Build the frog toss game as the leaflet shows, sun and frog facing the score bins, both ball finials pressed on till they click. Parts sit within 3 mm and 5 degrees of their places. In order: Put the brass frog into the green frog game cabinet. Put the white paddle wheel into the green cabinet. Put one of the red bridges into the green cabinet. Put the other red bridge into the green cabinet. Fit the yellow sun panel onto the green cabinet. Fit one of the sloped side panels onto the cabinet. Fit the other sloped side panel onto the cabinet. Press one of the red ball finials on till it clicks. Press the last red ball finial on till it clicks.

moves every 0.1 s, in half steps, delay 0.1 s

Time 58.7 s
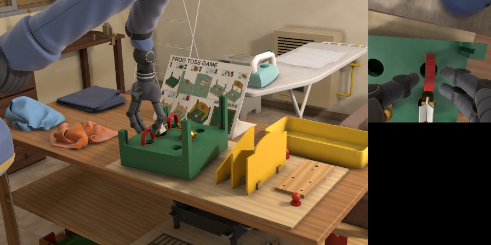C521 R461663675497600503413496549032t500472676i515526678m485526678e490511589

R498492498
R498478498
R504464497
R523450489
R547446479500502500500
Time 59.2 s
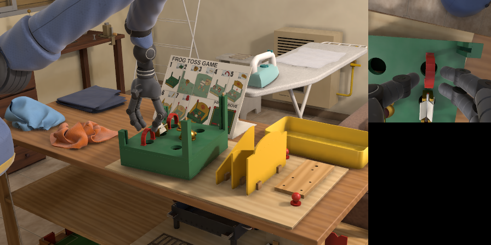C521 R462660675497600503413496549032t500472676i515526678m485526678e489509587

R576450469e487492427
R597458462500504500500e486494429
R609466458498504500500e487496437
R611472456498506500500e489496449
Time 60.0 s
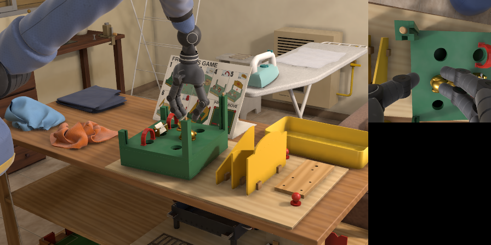C521 R500646660495600503415494553032t500472676i515526678m485526678e483506562

R616492453500506498500e501504496
R617494455500504498500e507508505
R614498453498504498500e512512512
R612500453498506498500e516518516
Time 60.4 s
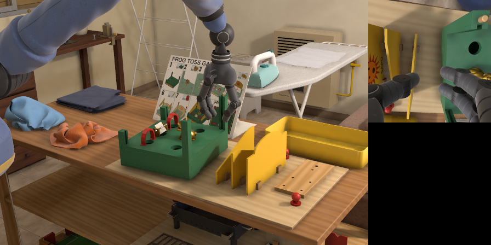C521 R525644651494600504417493556032t500472676i515526678m485526678e483506560

R611502456e519522519
R603504459500504498500e522524523
R588508463e522524525
R570510470e522524523
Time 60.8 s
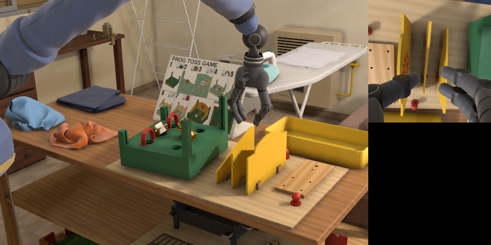C521 R548646641493600503419493558032t500472676i515526678m485526678e485509563

R547512479
R529510488
R511504494
hold
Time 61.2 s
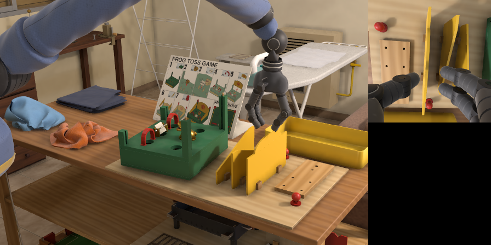C521 R560649637494600503419493559032t500472676i515526678m485526678e488512566

hold
R496496499
hold
Rt500501500i500498500m500497500
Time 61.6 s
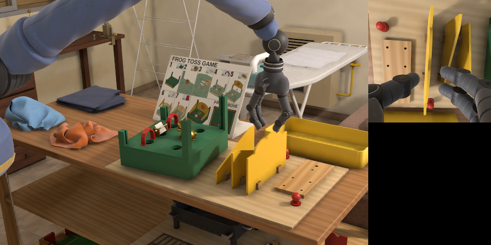C521 R561649637494600503419494559032t500472676i515526678m485526678e488512565

R498508500t500505500i500495500m500494500
R498524500500502502500i500495500
R498540498t500505500i500495500m500496500
R498548498t500502499i500498499m500497499
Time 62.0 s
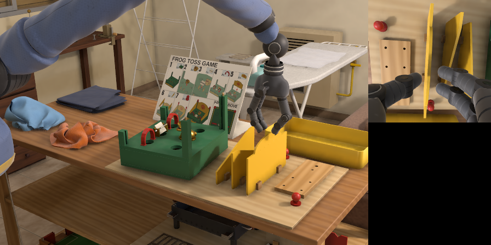C521 R561652637494600503420493559023t500476676i515522678m485521678e489514566

R498542498t500501500i500499500m500499500
R496528499t500502499i500498499m500497499
R496514499500500500500t500506498i500495498m500495498
Rt500509497i500492498m500492498
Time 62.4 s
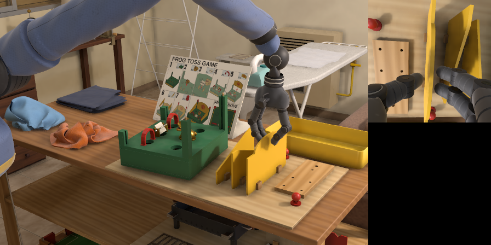C521 R561661637493600503420493559018t500479676i515520677m485518678e492520566

Ri500494498m500495498
Rt500496503i500504502m500505502
Rt500493503
Ri500505502
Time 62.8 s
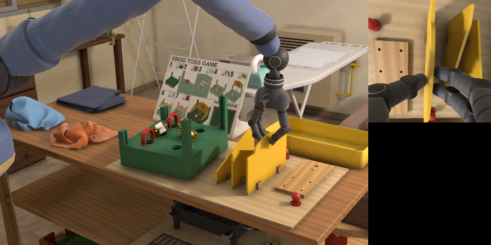C521 R561661637493600503420493559011t500483675i515516677m485516677e493520566

Rt500504500i500496500m500496500
Rt500504500i500495500
Rt500505500i500495500m500494500
Rt500504500i500495500m500495500
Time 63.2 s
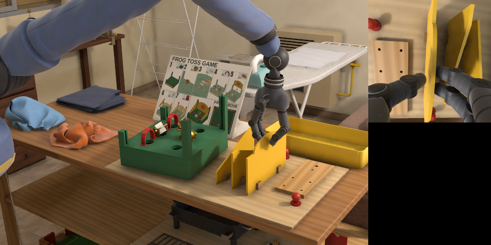C521 R561661637493600503420493559009t500484676i515515678m485515678e493520566

Rt500504500i500495500m500495500
Rt500504500i500495500m500495500
Rt500502499i500499499m500498499
Rt500512494i500491495m500491495
Rt500522488i500483492m500483491
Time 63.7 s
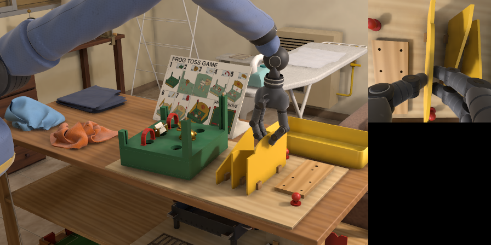C521 R561661637493600503420493559003t500486677i515511679m485511679e493520566

Rt500527485i500479490m500479490
hold
hold
Rt500525486
hold
R498494498
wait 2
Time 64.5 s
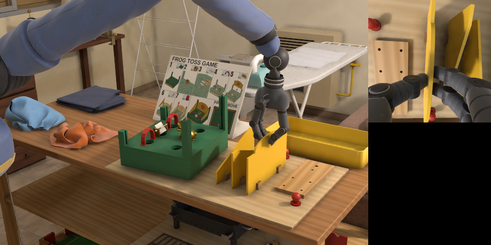C521 R561661637493600503420493559000t500488675i515510677m485510677e493520566

hold
R498480498
R498464498
R498442498
R496428499
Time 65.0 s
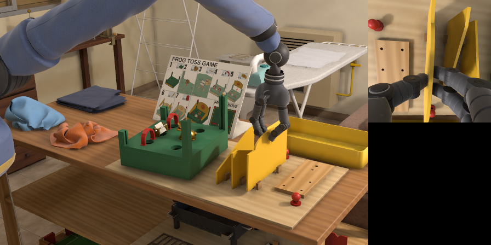C521 R561657637493600503420493559000t500488675i515510677m485510677e492518566

R490408503500498500500e475456512
R483392511500496500500e470446515
R472384518500496502500e466444515
R461386526500494502500e464446515
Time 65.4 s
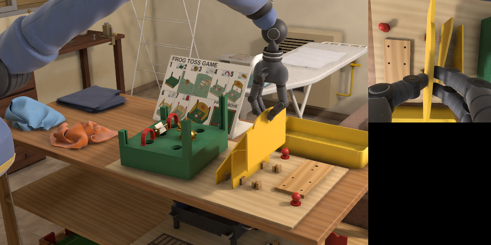C521 R559638638493600503419493558000t500488675i515510677m485510677e485508566

R448396534500494500500e464448515
R437402541500494500500e464450515
R426412549500494502500
R419422552500494502500
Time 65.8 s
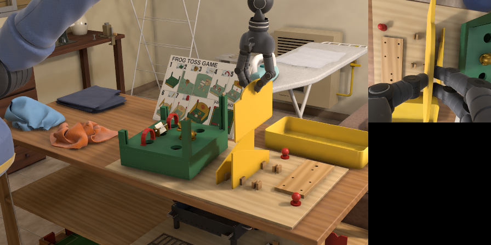C521 R548617646494600503417493555000t500488675i515510677m485510677e476495567

R411434557500494502500
R408446562500494502500
R406458562500494502500e497494507
R408470560e512512500
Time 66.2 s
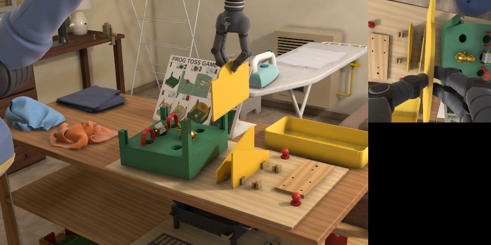C521 R530604658494600503414493551000t500488675i515510677m485510677e469487568

R420482550500496502500e516516502
R433494542e512510510
R452504529
R468508519
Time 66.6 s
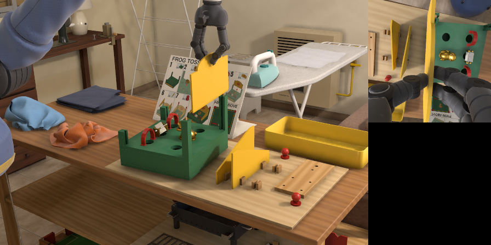C521 R515602668493600502413493549000t500488675i515510677m485510677e469488568

R485506508
R494500501502500500500
hold
hold
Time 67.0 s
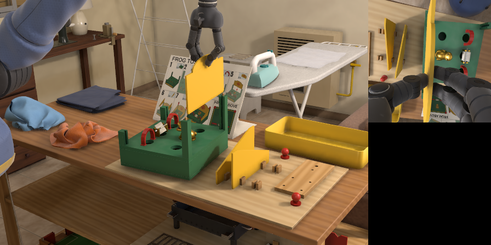C521 R513603670493600503413493549000t500488675i515510677m485510677e470488569

R496496499
R496500499
R496504499
R498506498500500502500
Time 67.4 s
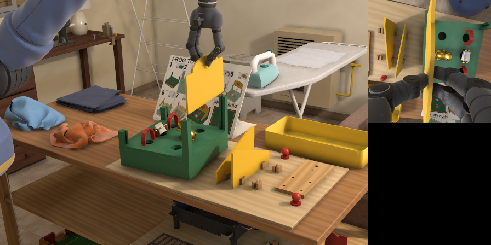C521 R513604670493600503413493549000t500488675i515510677m485510677e471489568

R498506498
R498504500
R496504501
R496504499
